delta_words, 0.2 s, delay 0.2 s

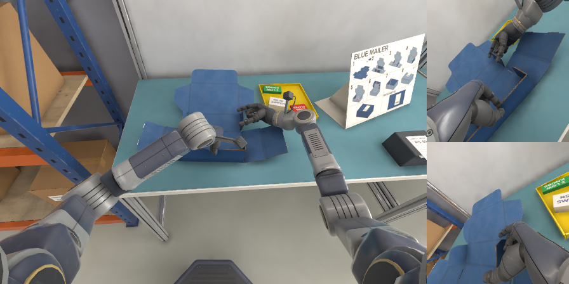R 110 532 551, -94 33 -3, 3 18 98, 57, tips 15 -2 124, 15 96 126, 7 44 74, -10 40 66, -21 39 60. L 5 538 384, -1 100 -4, -28 -5 -96, 0, tips 16 -42 123, 16 -53 125, 6 -45 63, -10 -43 56, -22 -42 51. Base. Head 0 52. Camera 1508, 0 79 62, 100 0 0

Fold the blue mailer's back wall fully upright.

R up 2 near 24 tipaway 2 tipleft 1 close 1t500500500i500500500m500500500r500500500l500500500 L down 5 tipaway 0t501469484i507534479m500500501r500501500l500500500 B500500500
